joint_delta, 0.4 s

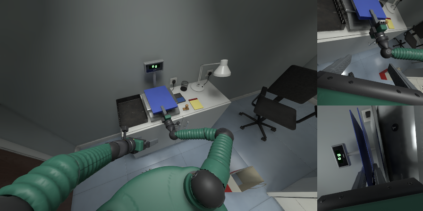R joints 65 102 53 113 137 65 31, 637 -255 949, 100 -3 0, 0 0 -100, 21. L joints -20 6 1 146 101 28 76, 367 -53 1051, 29 -61 -73, -58 -72 38, 110. Torso joints 695. Base. Head -20 50. Camera 106 -29 1678, 60 -22 -77, -34 -94 0

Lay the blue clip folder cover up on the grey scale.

R497509497492492507501479 L500500500500500500499500 B500500500 E500500
